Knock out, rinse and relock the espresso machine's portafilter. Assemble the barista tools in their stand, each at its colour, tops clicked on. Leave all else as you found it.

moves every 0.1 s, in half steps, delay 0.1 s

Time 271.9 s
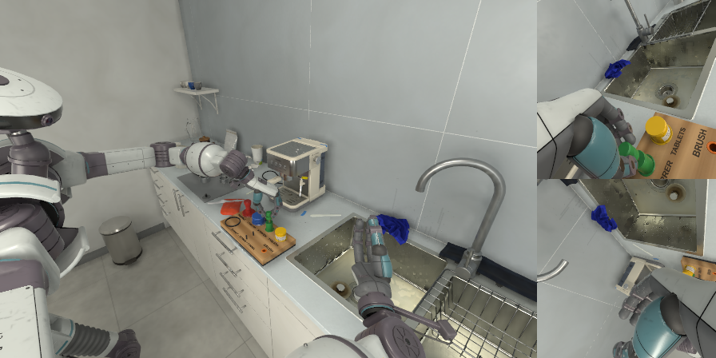C527 R556597362510430570504571571036t521530653i534586655m509586655e455581249 L493650455500600501400500493015t522460652i534424654m508424654e372603519

L500520500
L500514500
hold
hold
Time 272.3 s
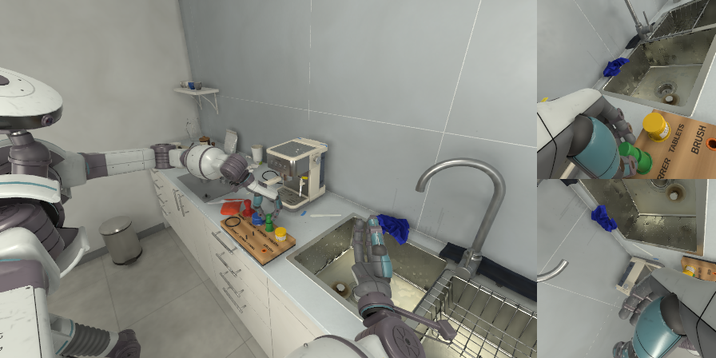C527 R556597362510430570504571571036t521530653i534586655m509586655e455581249 L493653455500600500400500493015t522460652i534424654m508424654e372605519

Lt500487497m500507497
Lt500486496i498508497
L500502500t502473490i498514495m500514493
L500506500t505459481i497522491m499520489
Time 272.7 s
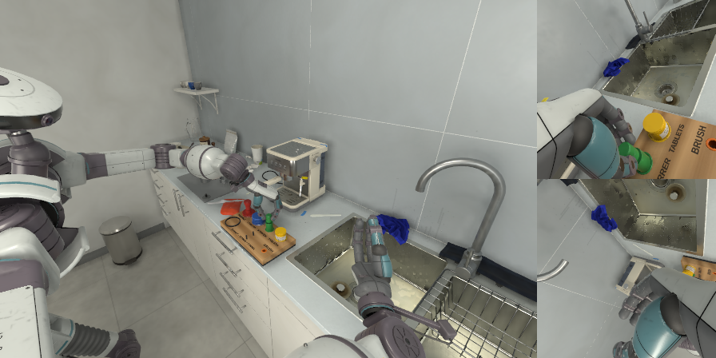C527 R556597362510429570504571571036t521530653i534586655m509586655e455581249 L493653455500600500400500493015t521460653i533424654m509424654e372605519

L500510500t505459481
L500510500t505458481m498521490
L500516500t505459481
L500524500i495520492m498522489
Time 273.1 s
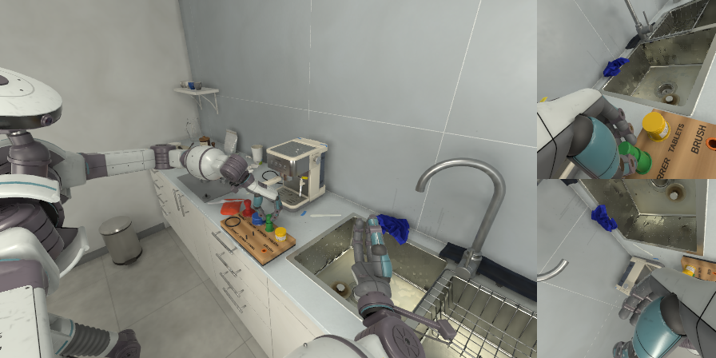C527 R556597362510429570504571571036t521530653i534586655m509586655e455581249 L493654455501600501400501493012t522458652i535426653m508424654e371605519

L500530500
L501538503t506459480m500520490e498512499
L503538503
hold
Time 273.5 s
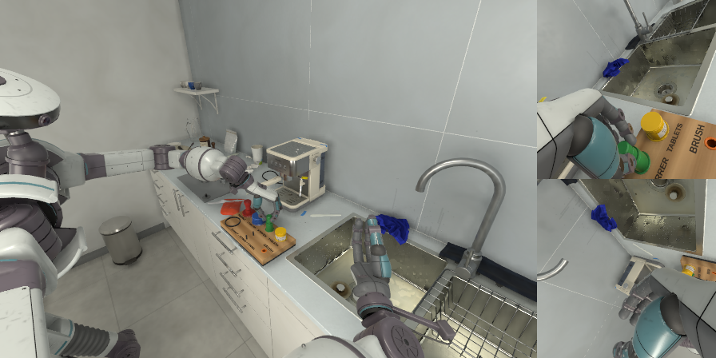C527 R555597362510429570504571571036t521530653i534586655m509586655e455581249 L493654454502600501400502493011t521457652i535426653m505425653e371606519

L501524503
L501508503
L503496503
L501488503
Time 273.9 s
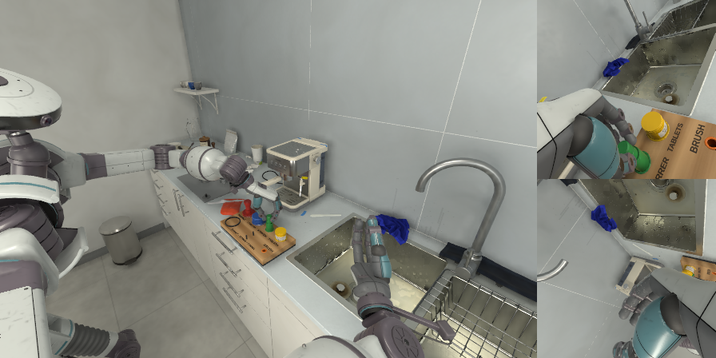C527 R556597362510430570504571571036t521530653i534586655m509586655e455581249 L493654455501600501400501493011t521457652i535426654m506424653e372606519

L499486502
hold
hold
hold
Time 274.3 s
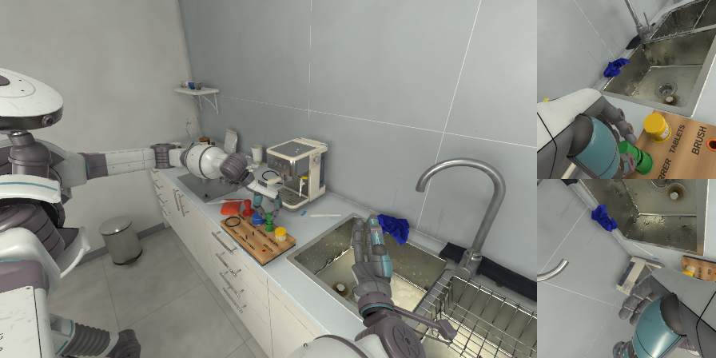C527 R556597362510429570504571571036t521530653i534586655m509586655e455581249 L493652455500600500400501493011t522457652i535426654m506424653e372605519

hold
L501512498t505464484i496519493m501519491
L501522498t502483494i498508497m501509496
L498520499t499500500i499500500m500500501
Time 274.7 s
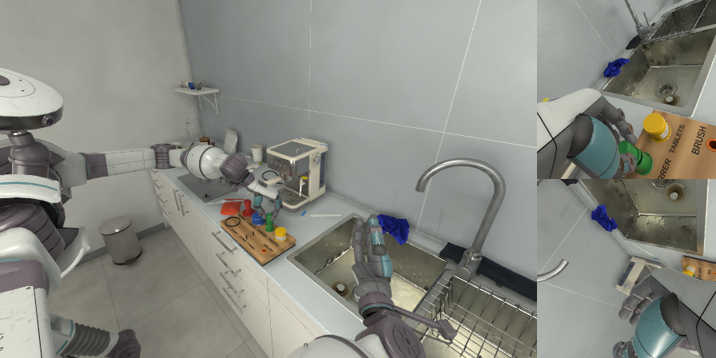C527 R556597362510429570504571571036t521530653i534586655m509586655e455581249 L493653455501600501400501493011t522456652i535426654m506424654e372605519

L499510502t499501500i500499500m500499500
hold
Lt500500499i500499500m500499500
Lt500501500i500499500m500498500
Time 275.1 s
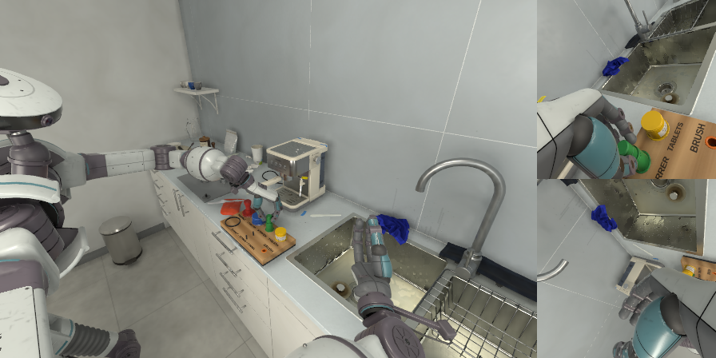C527 R556597362510430570504571571036t521530653i534586655m509586655e454581249 L493655455501600501400501493016t521459652i535424654m506423654e371606519

L500500500t500506500i499494500m500494500
L500492500t500511501i499490500m501489500
L500480500m502491500e501482503
L500464500t500505501i499496500m502496501e503474503
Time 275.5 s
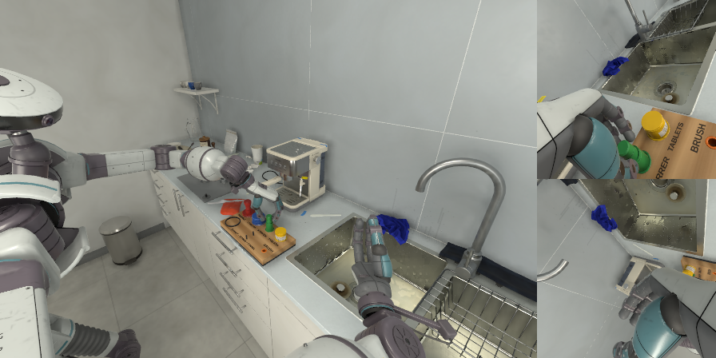C527 R556597362510429570504571571036t521530653i534586655m509586655e455581249 L493654455500600500400501493031t521467652i534416654m507415654e372606519

L500454500m502501500e505472504
L500468500m501502500
L501486498
hold
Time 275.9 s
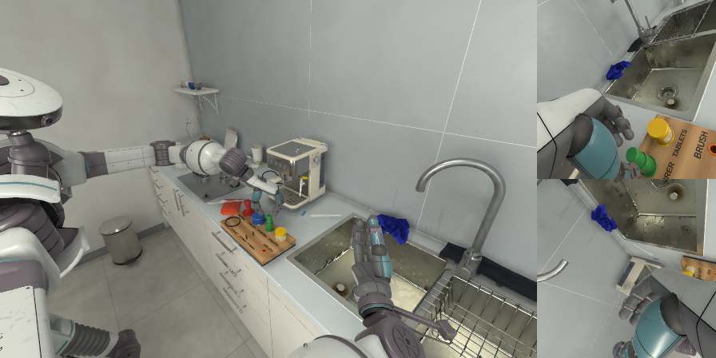C527 R556597362510429570504571571036t521530653i534586655m509586655e455581249 L493647455501600501400501493036t521470653i534414654m509414654e372601520

hold
L499496504500498500500t500501500i500499500m500499500
L492476512500492500500t500505500i500496500m500496500
L481450525500484500500t500508500i500492500m500492500
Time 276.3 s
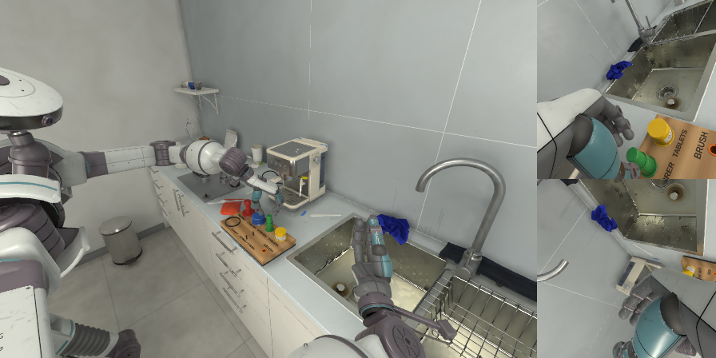C527 R556597362510429570504571571036t521530653i534586655m509586655e455581249 L493646455500600500400500492036t521470653i534413654m509413654e372601520

L461424552498468499500t500510500i500490500m500490500
L444408576498454499500t500511500i500489500m500489500e457450534
L434410587497446501500t500511500i500489500m500489500e451446536
L433424589497444501500t500512500i500489500m500489500e453454530
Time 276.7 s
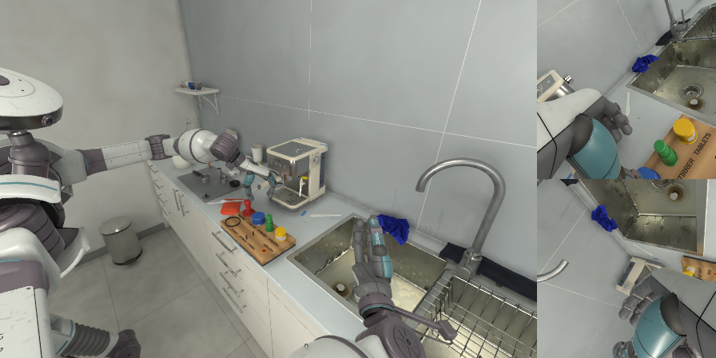C527 R556597362510429570504571571036t521530653i534586655m509586655e455581249 L485631467501600500405501468060t521482653i534401654m509401654e366595524

L432458593497442501500t500510500i500491500m500491500e450474527
L430482596499440502500e447486524
L427506600499438504500e448498522
L427516600499438504500e448504520
